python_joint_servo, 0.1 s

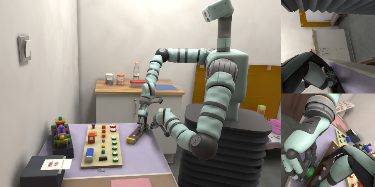R joints 98 20 -111 92 78 -19 28, 392 112 38, 0 0 -100, 12 99 0, 57, tips 13 -10 103, 13 82 106, 6 36 62. L joints 10 46 -42 127 46 -43 -47, 359 92 18, 69 -14 -71, 16 99 -3, 12, tips 13 -23 104, 13 -57 105, 5 -38 54. Torso joints 261. Base. Camera 145 1145 517, 24 -93 -27, -96 -26 5
right.servo_j([1.705, 0.351, -1.932, 1.613, 1.353, -0.324, 0.494])
right.gripper.move(0.057)
right.move_thumb(0.013, -0.010, 0.103)
right.move_index(0.013, 0.082, 0.106)
right.move_middle(0.006, 0.036, 0.062)
left.servo_j([0.172, 0.800, -0.740, 2.214, 0.804, -0.749, -0.814])
left.gripper.move(0.012)
left.move_thumb(0.013, -0.023, 0.104)
left.move_index(0.013, -0.057, 0.105)
left.move_middle(0.005, -0.038, 0.054)
torso.move(0.261)
base.move(0.000, 0.000, 0.000)

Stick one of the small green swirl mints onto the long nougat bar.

right.servo_j([1.713, 0.333, -1.950, 1.599, 1.386, -0.331, 0.480])
right.gripper.move(0.042)
right.move_thumb(0.013, -0.010, 0.104)
right.move_index(0.013, 0.074, 0.107)
right.move_middle(0.006, 0.037, 0.061)
left.servo_j([0.170, 0.798, -0.740, 2.216, 0.801, -0.752, -0.812])
left.gripper.move(0.016)
left.move_thumb(0.013, -0.019, 0.104)
left.move_index(0.013, -0.060, 0.105)
left.move_middle(0.005, -0.037, 0.054)
